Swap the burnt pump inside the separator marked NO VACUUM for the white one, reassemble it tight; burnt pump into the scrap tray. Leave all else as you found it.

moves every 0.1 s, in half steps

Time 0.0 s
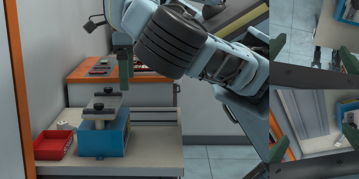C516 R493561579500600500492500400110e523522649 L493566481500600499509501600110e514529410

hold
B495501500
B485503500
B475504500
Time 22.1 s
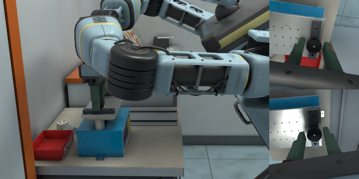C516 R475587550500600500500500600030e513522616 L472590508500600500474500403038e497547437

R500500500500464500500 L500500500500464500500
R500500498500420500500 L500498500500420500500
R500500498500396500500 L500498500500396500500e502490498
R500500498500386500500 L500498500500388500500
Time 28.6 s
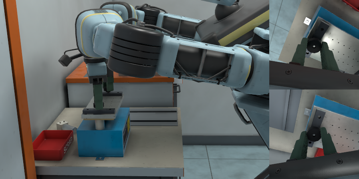C516 R475587551501600500537500407032e508540620 L472589508500600500489500599034e499537437

R500494500500592500500 L500494500500592502500e498508500
R500500498498608500500e504484500 L500500500500608500500
R500502498498616500500 L500504498500616500500
R500500500500620500500 L500502500500620500500e498516496
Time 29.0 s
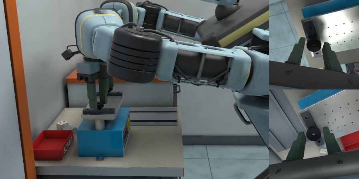C516 R475586550500600500472500404037e509537620 L472589508500600500552500585037e499539437

R500500500500620500500 L500502500500618500500
R500502500500618500500e506480499 L500500500500618502500e498508500
R500502500498618500500 L500502500500620502500
R500500500498620500500 L500500500500620500500e498510500
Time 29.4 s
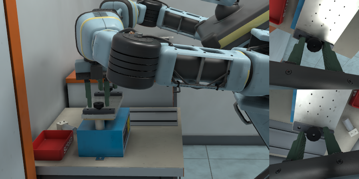C516 R475587550500600500404500472037e510533619 L472589508500600500600500501037e498542437

R500502502500620500500 L500502500500618500500
R500500500500618500500e506478495 L500500500500618502500e498510500
R500500500500618500500 L500502500500618502500
R500500500500618502500 L500502500500618500500e498510500
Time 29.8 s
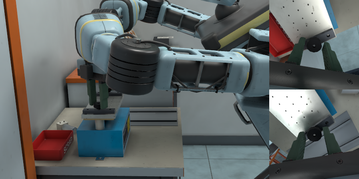C516 R475587550500600500419500558037e511529619 L472589508500600500563500423037e498545437

R500504500500616500500 L500502500500616500500
R500502500498612500500e507476493 L500500500500614500500e500506500
R500500500498598500500 L500502500500600500500
R502498500500576500463 L500500500502576502463
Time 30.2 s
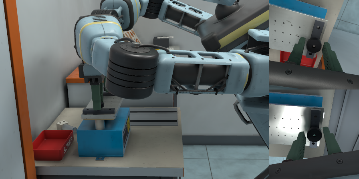C516 R475587550500600500479500598037e512524618 L471589508500600500494500400037e497546437

R502500500500520500500 L500500500502518500500
R500500498500460500500 L500500500500458500500e500492500
R500500498502416500500 L500500500498418500500
R500500498500394500500e494516505 L500500500500396498500
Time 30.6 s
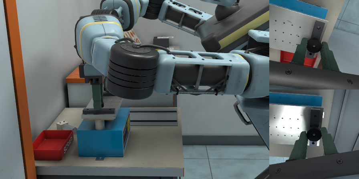C516 R475587550500600500470500595029e512526618 L472589508500600500504500400028e497546437

R500500498500386500500 L500500500500388498500
R500500498500386500500 L500500500498386498500
R500500498500386500500 L500500500498386498500e502486502
R500500498500382500500 L500500500500382498500
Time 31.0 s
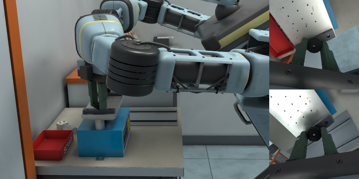C516 R475587551500600500408500540029e511530619 L472589508500600500578500437028e498544437

R500500498500380500500e494518503 L500500500500380498500
R500500498500380500500 L500500500500382498500
R500500498500380500500 L500500500500382498500
R500500498500380500500 L500500500500380498500e502486502
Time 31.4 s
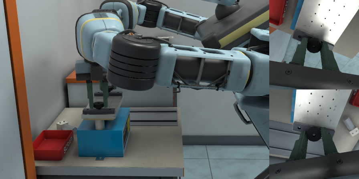C516 R475587551500600500411500453029e509535620 L472589508499600500598501522028e498542436

R502500498500380500500 L500500500500380498500
R502500498502380500500e496514498 L500500500500382498500
R502500498502380500500 L500500500502382498500
R502500498500380500500 L500500500502382498500e504484500
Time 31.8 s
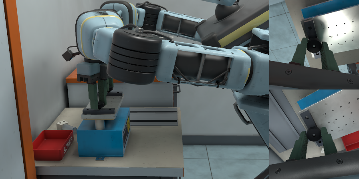C516 R475587551500600500481500402029e508538620 L472589508500600499544501590028e499539437

R502500498502392500500 L500500500502394498500
R502500500502412500510 L500500500502414500510
R502500500500466500508 L500500500500466500509
R500500500500530500500e502488498 L500500500500530500500
